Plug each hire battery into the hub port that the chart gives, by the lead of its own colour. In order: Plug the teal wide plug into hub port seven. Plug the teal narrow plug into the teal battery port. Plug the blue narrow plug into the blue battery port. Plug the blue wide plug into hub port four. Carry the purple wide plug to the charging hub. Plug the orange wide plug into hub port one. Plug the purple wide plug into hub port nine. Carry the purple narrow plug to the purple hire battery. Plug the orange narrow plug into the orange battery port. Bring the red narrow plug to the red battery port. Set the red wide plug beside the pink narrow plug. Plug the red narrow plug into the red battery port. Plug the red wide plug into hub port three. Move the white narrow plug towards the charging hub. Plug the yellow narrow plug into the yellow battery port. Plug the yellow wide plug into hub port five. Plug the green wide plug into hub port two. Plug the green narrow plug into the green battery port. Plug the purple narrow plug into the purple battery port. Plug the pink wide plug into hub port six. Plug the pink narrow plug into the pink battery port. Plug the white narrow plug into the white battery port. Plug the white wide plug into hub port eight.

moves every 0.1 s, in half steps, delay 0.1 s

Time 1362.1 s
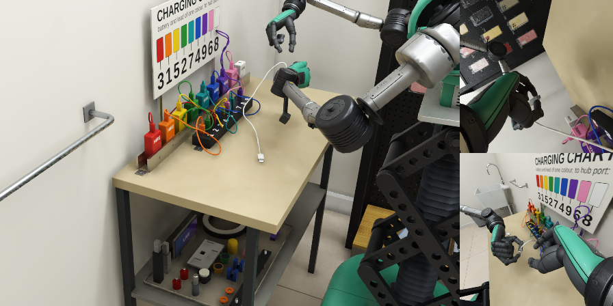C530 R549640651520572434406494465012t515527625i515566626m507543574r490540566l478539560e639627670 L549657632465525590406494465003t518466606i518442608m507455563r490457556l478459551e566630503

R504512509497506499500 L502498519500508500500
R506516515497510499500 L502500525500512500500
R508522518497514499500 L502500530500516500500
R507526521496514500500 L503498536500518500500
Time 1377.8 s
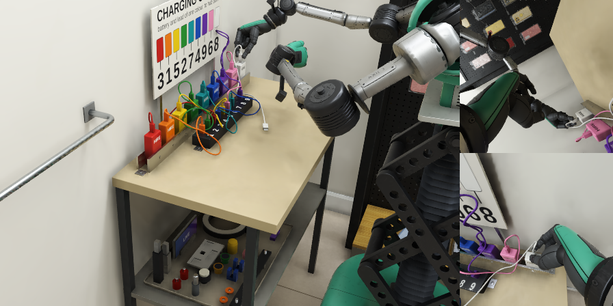C530 R518660690472582450413501550000t514536625i517558626m507545563r490543556l478542551e629623668 L547645642466525591406494467010t517471606i517435608m507456574r490460566l479461559e560625511

R500512500t504527489i504474488
R499512498i504473487
R499512498t504527488 L498500501
hold
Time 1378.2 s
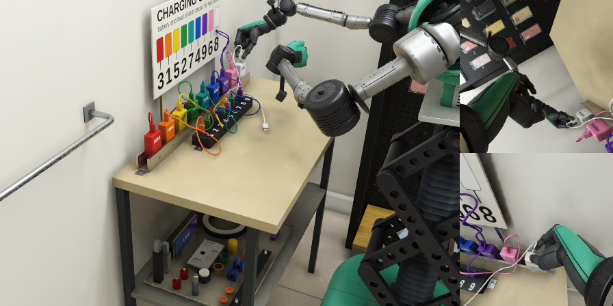C530 R518661690472582450413501550000t514536625i516557626m507545563r490543556l478542551e629623667 L547645642466525591406494467010t517471606i517435608m507456574r490460566l479461559e560625511

R502512499
hold
hold
hold
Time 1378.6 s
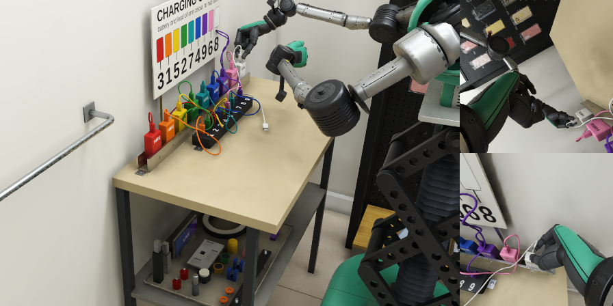C530 R517661690471582450413500550000t515536624i516558626m507545563r490543556l478542551e629623667 L547645642466525591406494467010t517471606i517435608m507456574r490460566l479461559e560625511

R501516497t504532486i507469484
R501518497t504533485i507468483
R501520497t504533484
R501518497
R501516497
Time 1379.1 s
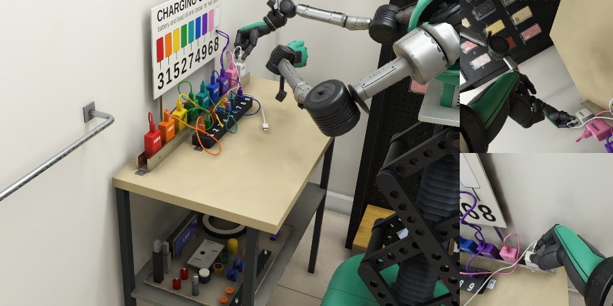C530 R517662690471581450413500550000t515536624i516557626m507545563r490543556l478542551e628624667 L547645642466525591406494467010t517471606i517435608m507456574r490460566l479461559e560625511

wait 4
R502518499t504535483i507466481
R502520499
hold
R501522497
hold
Ri507466481
hold
hold
hold
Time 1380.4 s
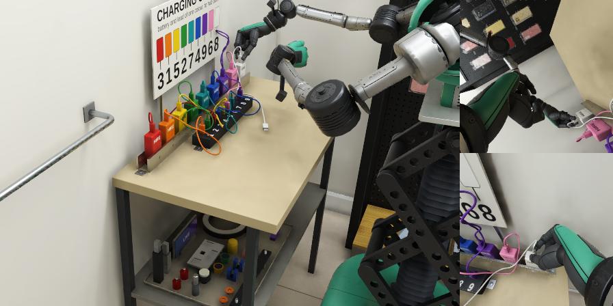C530 R517662690471581450414500550000t515536624i516557626m507545563r490543556l478542551e628624667 L547645642466525591406494467010t517471606i517435608m507456574r490460566l479461559e560625511

R500510500
R499500503
R497496503
R499494503
hold
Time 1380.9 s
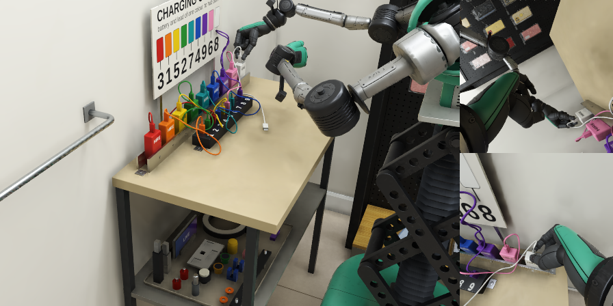C530 R517661690472582450413501550000t514536625i516557626m507545563r490543556l478542551e628623667 L546645642466525591406494467010t517471606i517435608m507456574r490460566l479461559e560625511

hold
hold
hold
hold
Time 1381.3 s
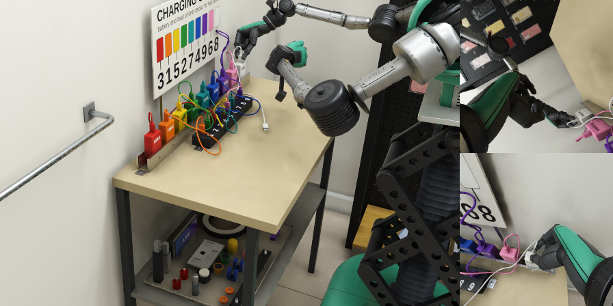C530 R517661690472582450413501550000t514536625i516557626m507545563r490543556l478542551e628623667 L546645642466525591406494467010t517471606i517435608m507456574r490460566l479461559e560625511

R497500499t506536482
R499506498
R499510498
R500514500
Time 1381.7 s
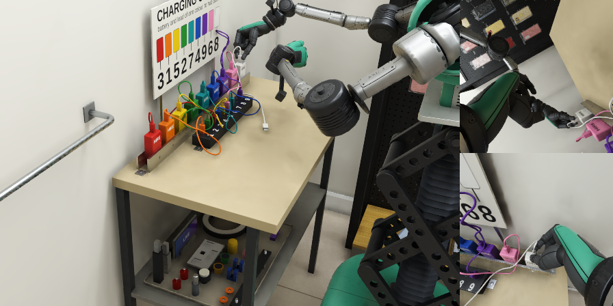C530 R517661690472582450413501550000t514536624i516557626m507545563r490543556l478542551e628623667 L547645642466525591406494467010t517471606i517435608m507456574r490460566l479461559e560625511

hold
R500512500
R500506500
R499502498
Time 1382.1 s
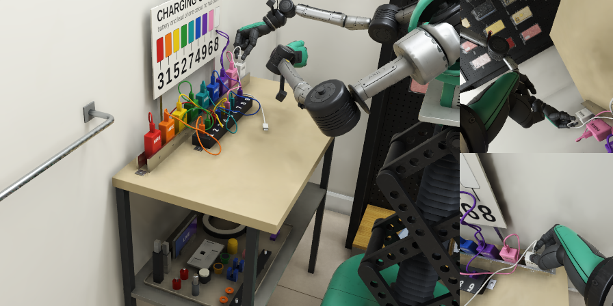C530 R517662690471582450413501550000t515536625i516557626m507545563r490543556l478542551e628623667 L547645642466525591406494467010t517471606i517435608m507456574r490460566l479461559e560625511

R499502498
hold
hold
Rt502519493i503481493
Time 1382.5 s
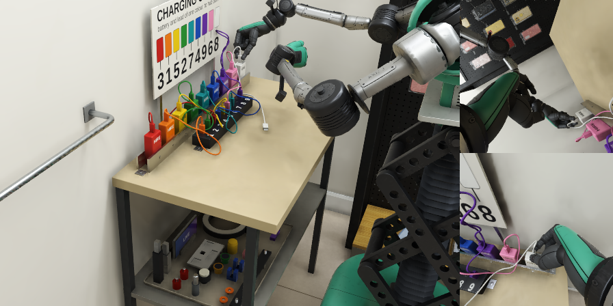C530 R517661690472582450413501550000t514536625i516557626m507545563r490543556l478542551e628623667 L547645642466525591406494467010t517471606i517435608m507456574r490460566l479461559e560625511

Rt500499500i500499500
R500502500i500501500
Rt500499500i500501500
Rt500499500i500502500
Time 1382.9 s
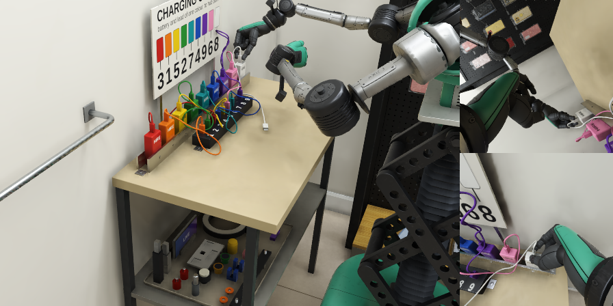C530 R517661690472582450413501550003t514534625i516559626m507545563r490543556l478542551e628623667 L547645642466525591406494467010t517471606i517435608m507456574r490460566l479461559e560625511

Rt500498500
Rt500492499i499508499m500500502r500498504l500499503
Rt501493499i499507499m500499507r500499503
Rt501496500i500505500m500500505r500498507l501498506
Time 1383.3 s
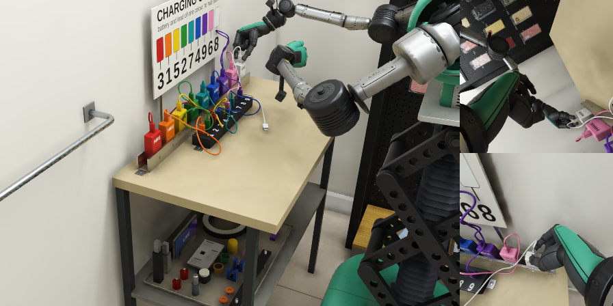C530 R517662690472582450413501550007t514531625i516562626m507545564r490542556l478542551e628623667 L546645642466525591406494467010t517471606i517435608m507456574r490460566l479461559e560625511

Ri500501500m500500503r500499504l500499503
Rm499500502l500500503
Rr500500502l500500502
Rm500500502r500499503
Rm500500502r500500502
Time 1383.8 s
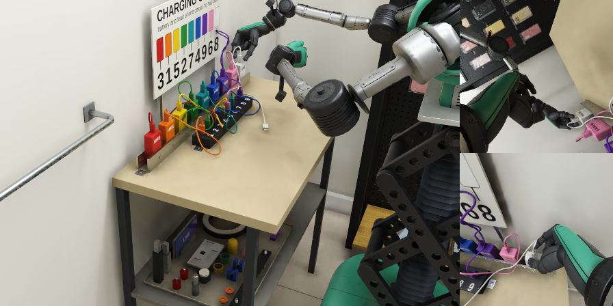C530 R517662690472582450413501550014t515527625i515567625m506544570r490541562l478540557e628623667 L546645642466525591406494467010t517471606i517435608m507456574r490460566l479461559e560625511

Rm500500502r500500502l500500501
Rm500500502
Rm500500502
Rm500500502l501499501
hold
R501498502
R502496505
R506492513
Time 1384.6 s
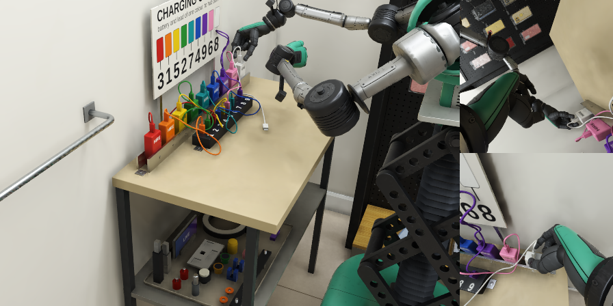C530 R517662690472582450413501550013t515527625i515567625m506543574r490540566l479539560e628623667 L546645642466525591406494467010t517471606i517435608m507456574r490460566l479461559e560625511

R510490518
R511486521
R513482520
R521474517
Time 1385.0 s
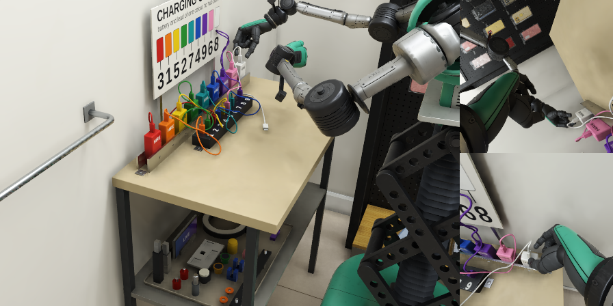C530 R519660694472582450413501550013t515527625i515567625m506543574r490540566l479539560e629622668 L546645642466525591406494467010t517471606i517435608m507456574r490460566l479461559e560625511

R527462512e529496522
R530454509e535496524
R531452506e533496521
R528456505
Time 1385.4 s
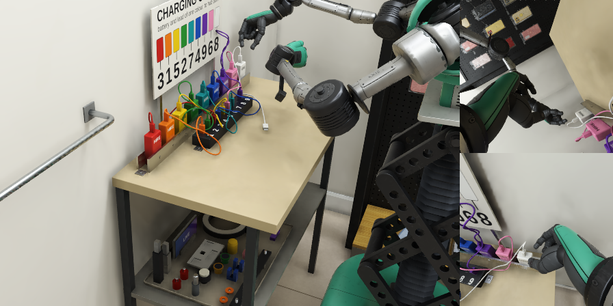C530 R524652697472582450414501550013t515527625i515567625m506543574r490540566l479539560e634622672 L546645642466525591406494467010t517471606i517435608m507456574r490460566l479461559e560625511

R521466504
R513482501
R504492500
hold
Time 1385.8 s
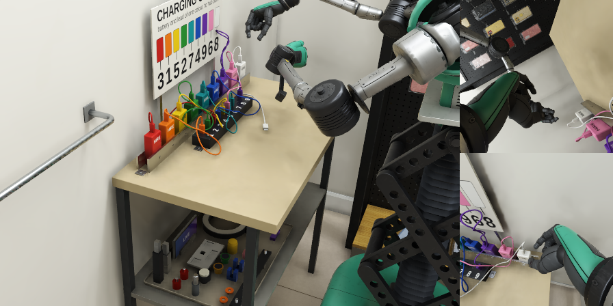C530 R528646697472582450413501550013t515527625i515567625m506543574r490540566l479539560e638621675 L546645642466525591406494467010t517471606i517435608m507456574r490460566l479461559e560625511

R500498500
hold
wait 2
Rt500499500i499502500
Rt500491502i499511502
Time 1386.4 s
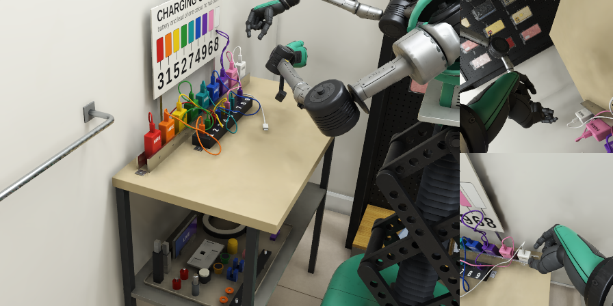C530 R529645697472582450413501550013t515527625i515567625m506543574r490540566l479539560e639621675 L546645642466525591406494467010t517471606i517435608m507456574r490460566l479461559e560625511

Rt500477502i499525502
Rt500468499i500532498
Rt500471496i501526496
hold
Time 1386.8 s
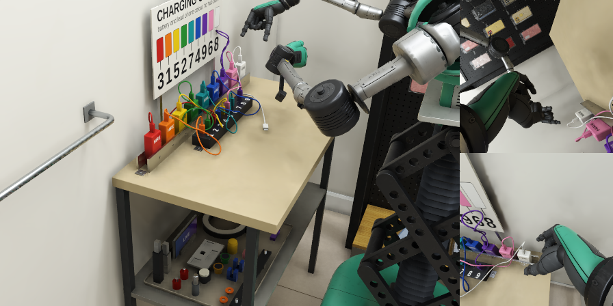C530 R529645697472582450413501550047t515506627i514592627m506543574r490540566l479539560e639621675 L546645642466525591406494467010t517471606i517435608m507456574r490460566l479461559e560625511

hold
hold
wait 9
Lt500502504i499497505
Lt501512513i498485514
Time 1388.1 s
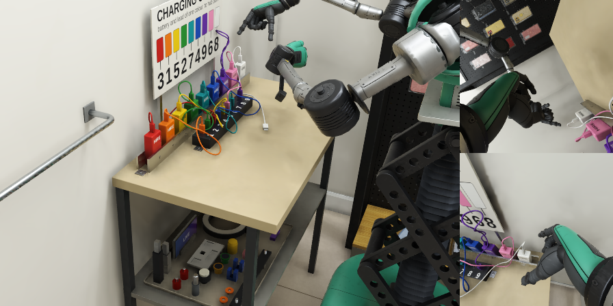C530 R529645697472582450413501550071t515488623i515605624m506543574r490540566l479539560e638621675 L546645642466525591406494467010t517471606i517435608m507456574r490460566l479461559e560625511

Lt502527518i497470516
Lt500533513i499467509
Lt498527504i501480502
Lt496515498i501490498
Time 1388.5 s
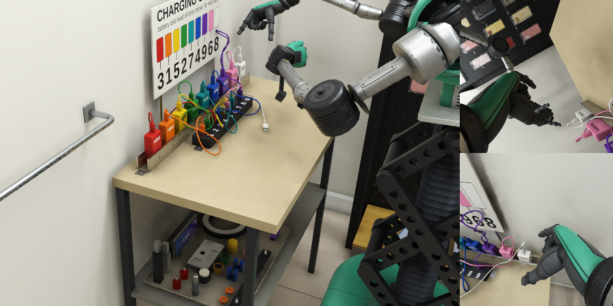C530 R529645697472582450413501550071t515488623i515605624m506543574r490540566l479539560e638621675 L546645642466525591406494467051t519497625i514404625m507456574r490460566l479461559e560625511

hold
hold
hold
Lt500501500
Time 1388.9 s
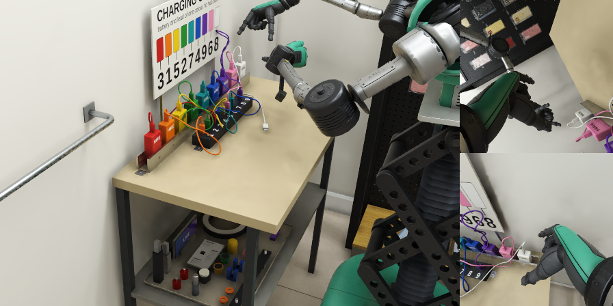C530 R529645697472582450413501550071t515488623i515605624m506543574r490540566l479539560e638621675 L546645642466525591406494467071t515512623i515395624m507456574r490460566l479461559e560625511

hold
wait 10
Rt500511502i500495502 L499496494503496497500t500495502i500511502
Rt501515501i500490501 L495492485506492493500t500490502i500517502
Rt501516497i500489501 L491486474510486487500t500489501i500516501
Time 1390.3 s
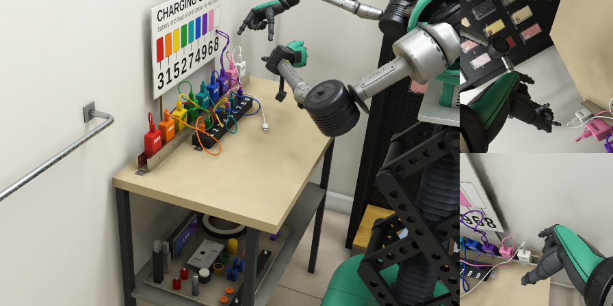C530 R528645697472582450413501550069t515490623i515604624m506543574r490540566l479539560e639621675 L546645641466525591406495466070t515511623i515397624m507456574r490460566l479461559e561625510

Rt500512491i500488496 L487480464512480482500t500488500i500512500
Rt501513484i500488489 L486476458515476478500t500490500i500512500
Rt501510486i501487483 L485474456516476478500t500489500i500512500
Rt501511491i501489487 L485474456516476478500t500489500i500512500
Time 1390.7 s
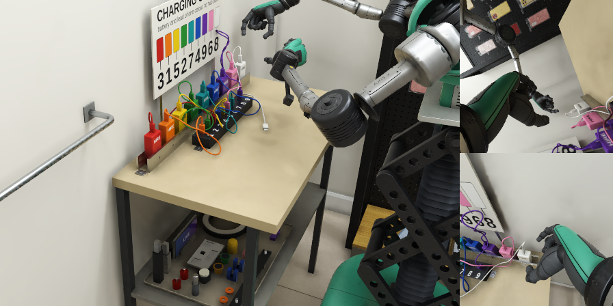C530 R528645697472582450413501550039t516511615i515586621m506543574r490540566l479539560e638621675 L544641634457523587412509454045t515496625i515417625m507456574r490460566l479461559e564627501

Rt500510496i501490493 L483474457516474476500t500490500i500511500
Rt500506499i501490498 L483476455516474476500t500490500i500505500
Rt500502500i501495500 L484476454516474476500t500491500i500504500
Ri500496500 L485476456514474477500t500490500
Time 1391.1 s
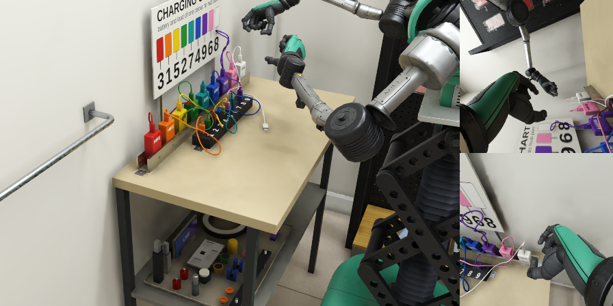C530 R529645697472582450413501550020t517523606i517572608m506543574r490540566l479539560e638621675 L540636625445522581425530441025t515484625i515430626m507456574r490460566l479461559e570630492

Ri500498500 L483476457511474476500t500498499i500506499
Rt500502500 L483480455509474474500t500499500i500501500
Rt500501499i500498499 L483480455509474474500t500498500i500501500
Rt500506498i501493498m500500498r500500498l500500498 L483480455510474474500t500492499i500504499m500500499r500500499l500499499
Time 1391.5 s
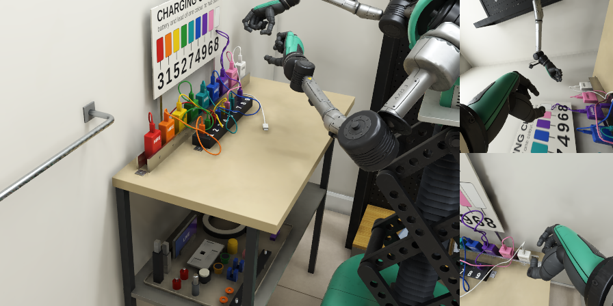C530 R529645697472582450413501550017t517523607i517568608m506543574r490540566l479539560e638621675 L536631615435527571444547432017t515477624i515434625m507456574r490460566l479461559e575629483

R502498499t501500500i500499500m500500501r499500500l500500499 L483478455510472474500t500499500i500499500m499500500r499500500l500499500
R508494492502498499500t501505499i501497499m500500499r500500499l500500499 L483478455509474474500t499500500r500500501
R514490483504496500500t500499501i499504501m500500501r500500501l500500501 L483480455506476473500m500500501r500500501l500500501
R524482465508494499500 L482484453505476472500
